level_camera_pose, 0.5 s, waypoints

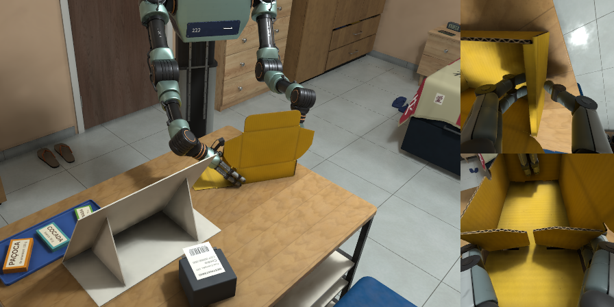R 73 933 1294, 74 61 27, 35 -1 -94, 126, tips 0 -92 135, 12 78 143, -12 73 146. L 268 921 1373, -18 95 -24, 93 24 27, 23, tips 0 19 144, 12 -23 146, -12 -21 145. Base. Camera 955, 4 56 83, 100 -7 0
R518733573574561527535499406126t500500500i500500500m500500500 L567730593482595476593524527023t500500500i500500500m500500500 B500500500

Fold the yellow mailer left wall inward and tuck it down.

R518734573574561527535499406126t500516509i500486505m500490503 L567730593482595476593524527000t500487496i500511498m500512497
